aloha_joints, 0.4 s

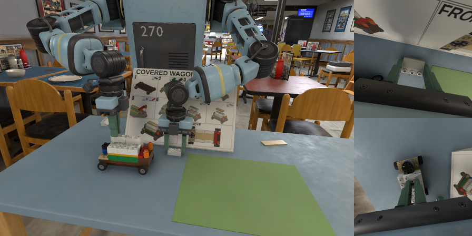R joints 82 25 -91 89 -111 79 -21, 468 -100 112, 0 1 -100, -100 5 0, 9. L joints 71 23 -95 92 -124 74 69, 391 82 17, 1 0 -100, 10 100 0, 47. Torso joints 486. Base. Camera 1044 137 401, -92 -7 -37, -9 100 2
[1.232, 0.408, -1.658, 1.607, -2.160, 1.288, 1.212, 0.42, 1.437, 0.431, -1.582, 1.549, -1.930, 1.384, -0.369, 0.08, 0.486, 0.000, 0.000, 0.000]

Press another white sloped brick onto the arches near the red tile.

[1.232, 0.407, -1.657, 1.606, -2.159, 1.288, 1.211, 0.32, 1.428, 0.429, -1.587, 1.540, -1.940, 1.373, -0.372, 0.00, 0.486, 0.000, 0.000, 0.000]
